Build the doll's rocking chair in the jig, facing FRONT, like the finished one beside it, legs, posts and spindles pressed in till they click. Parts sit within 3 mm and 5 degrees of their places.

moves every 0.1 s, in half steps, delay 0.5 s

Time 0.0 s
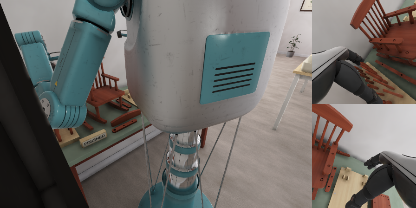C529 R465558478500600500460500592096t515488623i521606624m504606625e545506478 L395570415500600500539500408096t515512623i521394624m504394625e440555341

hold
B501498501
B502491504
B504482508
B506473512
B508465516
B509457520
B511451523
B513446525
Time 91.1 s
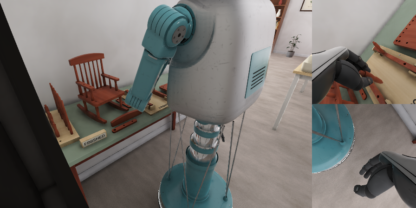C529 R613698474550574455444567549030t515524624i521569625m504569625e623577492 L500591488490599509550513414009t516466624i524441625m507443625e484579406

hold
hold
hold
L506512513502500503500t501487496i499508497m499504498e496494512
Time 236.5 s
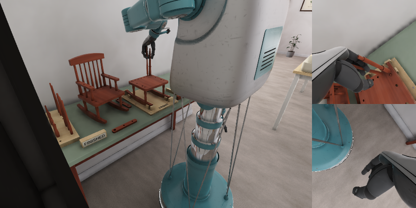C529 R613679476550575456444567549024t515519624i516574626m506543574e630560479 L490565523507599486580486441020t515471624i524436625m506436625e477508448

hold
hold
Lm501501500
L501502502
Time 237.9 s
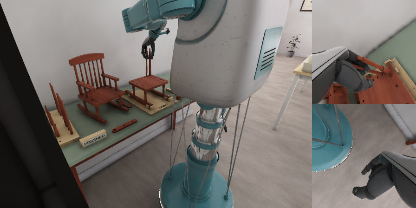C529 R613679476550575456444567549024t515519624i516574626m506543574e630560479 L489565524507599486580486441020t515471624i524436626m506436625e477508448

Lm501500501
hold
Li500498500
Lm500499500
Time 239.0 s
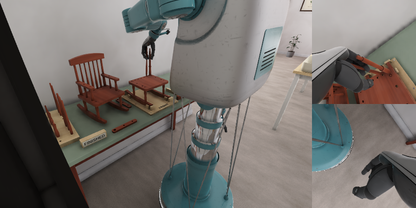C529 R613679476550575456444567549024t515519624i516574626m506543574e630560479 L489566524506599486580487441020t515471624i524436625m506436625e477509448

L503500498
hold
hold
Li500501499
hold
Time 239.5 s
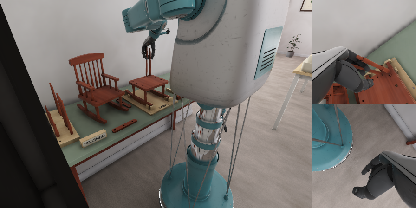C529 R613679476550575456444567549024t515519624i516574626m506543574e630560479 L490566524507599486580486441021t515471624i524435626m506435626e477509448

hold
hold
Lm501501499
hold
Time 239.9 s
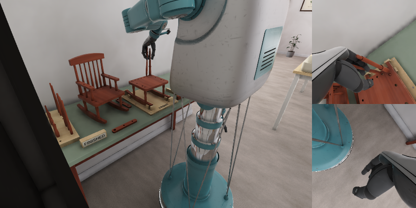C529 R613679476550575456444567549024t515519624i516574626m506543574e630560479 L490566523507599486580486441021t515471624i524435626m506435626e477509448

hold
L501500497i499500501
L500502496
hold
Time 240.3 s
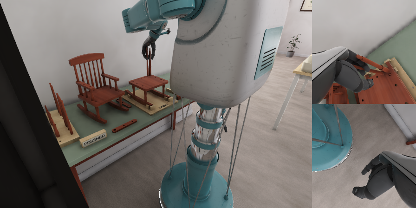C529 R613679476550575456444567549024t515519624i516574626m506543574e630560479 L490566523507599486580486441020t515471624i524436625m506435626e477509448

Li499500500
L500502500
hold
hold
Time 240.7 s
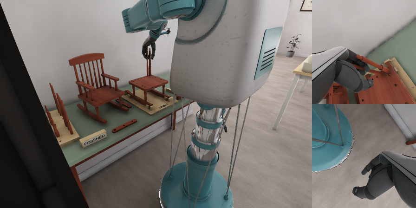C529 R613679476550575456444567549024t515519624i516574626m506543574e630560479 L490566523507599486580486441020t515471624i524436625m507436625e477509448

L500502500m500500501
hold
L500502500
Li500499500
hold
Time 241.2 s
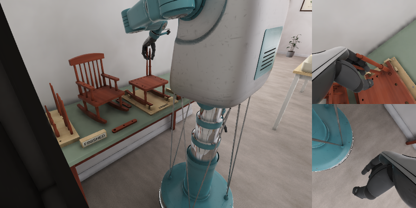C529 R613679476550575456444567549024t515519624i516574626m506543574e630560479 L490566523507599486580486441020t515471624i524436626m507436625e476509448

hold
L498502501
L498504501m500500499
L498504504
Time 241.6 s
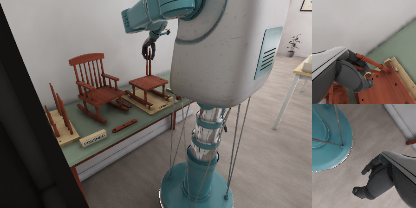C529 R613679476550575456444567549024t515519624i516574626m506543574e630560479 L490566523507599486580487441020t515471624i523436626m506436626e476509448

L498506504
hold
L497506502
hold
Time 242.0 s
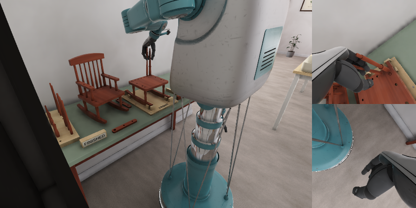C529 R613679476550575456444567549024t515519624i516574626m506543574e630560479 L490566523506599486580487441020t515471624i524436626m506436626e476509448

L497504502
Li499499499m501500501
L500502500
hold
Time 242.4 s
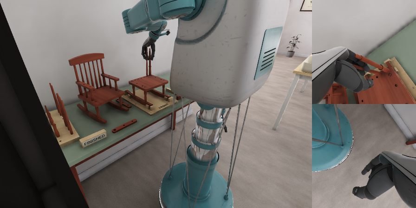C529 R613679476550575456444567549024t515519624i516574626m506543574e630560479 L490567524507599486580486441020t515471624i524436625m506436625e477509448

hold
Li500500501
L500502500502500499500
L500502500503500498500
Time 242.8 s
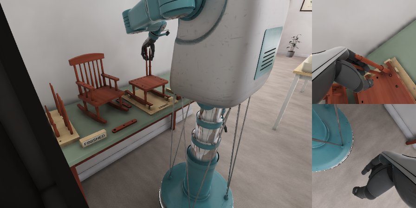C529 R613679476550575456444567549024t515519624i516574626m506543574e630560479 L489568524506599486580487441020t515471624i524436625m506436625e477510448

L500504500504500495500
L499504498506500494500
L499504498506498494500
L499504498507498496500
L500504500
hold
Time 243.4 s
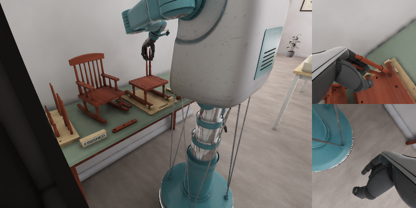C529 R613679476550575456444567549024t515519624i516574626m506543574e630560479 L489567524507599487580487441020t515471624i524436625m507436625e477510448

hold
Lt500501501i500498501m500500499
Lt500510502i500488503m499507495
Lt500524502i497474502m499519476
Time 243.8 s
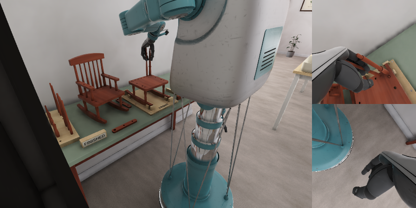C529 R613679476550575456444567549024t515519624i516574626m506543574e630560479 L489568524510599492580487441020t515471624i524436625m507436625e474511446

Lt500534499i493465498m499519463
Lt500531497i494471496m501511459
Li494483496m501503476
Lt500509498m501501490
Lm500500495
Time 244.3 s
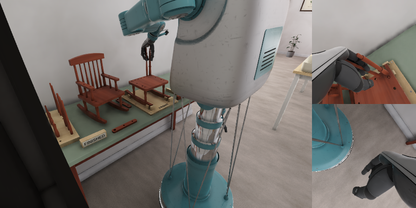C529 R613679476550575456444567549024t515519624i516574626m506543574e630560479 L489568524511599492580487441023t515473625i524433627m506437624e474511446

hold
hold
hold
hold
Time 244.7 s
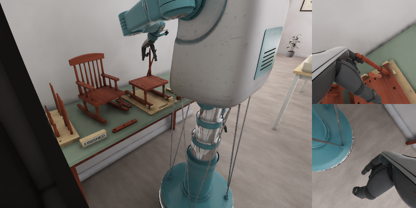C529 R613679476550575456444567549024t515519624i516574626m506543574e630560479 L489568524511599492580487441068t515509624i517396624m506456579e474511446

hold
hold
hold
hold
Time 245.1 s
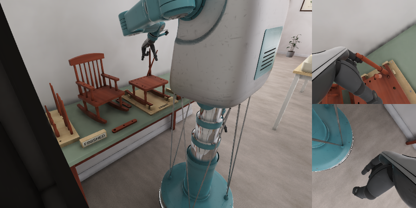C529 R613679476550575456444567549024t515519624i516574626m506543574e630560479 L489568524511599492580487441072t515512623i515394624m506456574e474511446

hold
hold
hold
hold
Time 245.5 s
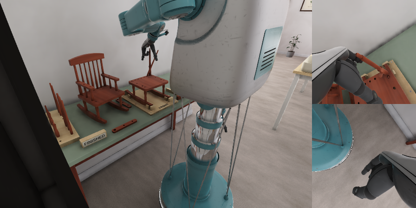C529 R613679476550575456444567549024t515519624i516574626m506543574e630560479 L489568524511599492580487441072t515512623i515394624m506456574e474511446

hold
hold
hold
hold
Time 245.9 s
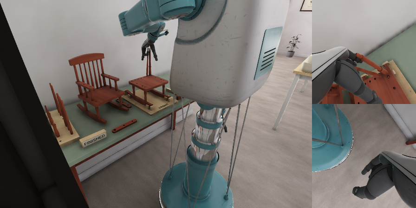C529 R613679476550575456444567549024t515519624i516574626m506543574e630560479 L489568524511599492580487441072t515512623i515394624m506456574e474511446

hold
hold
hold
hold
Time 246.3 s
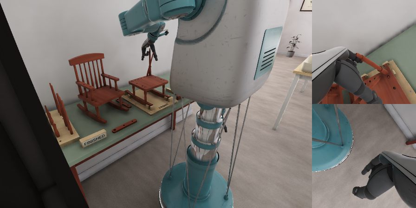C529 R613679476550575456444567549024t515519624i516574626m506543574e630560479 L489568524511599492580487441072t515512623i515394624m506456574e474511446

hold
hold
hold
hold
